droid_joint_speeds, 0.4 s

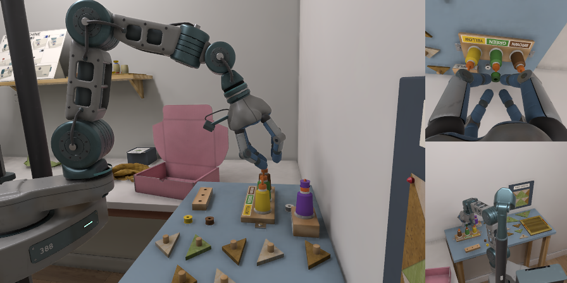R joints -48 23 5 109 5 42 -40, 582 288 123, 40 12 -91, 42 86 30, 29, tips 0 -26 156, 24 0 157, 0 22 155, -21 0 155. Torso joints 522. Base. Camera 715 -367 301, -38 90 -20, 92 38 -5

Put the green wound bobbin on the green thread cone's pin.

[0.00, 0.00, 0.02, 0.04, 0.00, -0.06, 0.01, 0.83, 0.000, 0.000, 0.000, 0.000, -0.003, 0.001, 0.000, 0.000, 0.000, 0.000, 0.000, 0.000, 0.000, 0.000, 0.000, 0.000]
